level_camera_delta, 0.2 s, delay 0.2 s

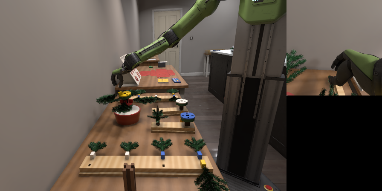R -179 259 989, -14 96 25, -77 -27 58, 26, tips 15 26 124, 23 67 125, 6 67 125, -10 40 66. Base. Camera 1170, -2 32 95, 100 5 0

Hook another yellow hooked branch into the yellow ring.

R501520588507481500501t500500500i500500500m500500500r500500499 B500500500
